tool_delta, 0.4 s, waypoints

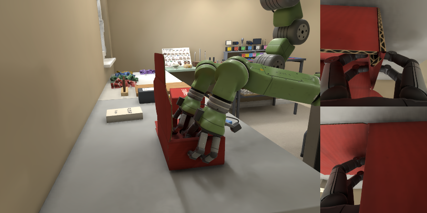R 52 336 787, -44 89 -6, 13 0 -99, 0, tips 19 -9 129, 18 5 129, -18 6 130, -18 -8 130. L 80 311 550, -42 90 -6, 15 0 -99, 16, tips 18 13 125, 18 -19 128, -18 -17 128, -18 10 128. Base. Camera 346, -1 28 96, 100 4 0

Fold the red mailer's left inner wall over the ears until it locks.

R508497508500499499501t499512492i500482487m500481485r500520485 L501501499501501502485i500509495m500511494r500483489 B500500500
